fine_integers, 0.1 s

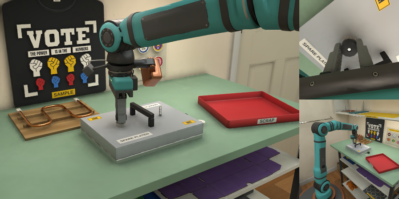R 678 178 76, 0 0 -100, 95 -32 0, 29. Camera -69 590 432, 78 -53 -34, -56 -83 2
67848,17830,7636,-25555,-18270,-63,2870

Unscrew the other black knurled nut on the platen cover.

67871,17830,7710,-18412,-25436,-41,68
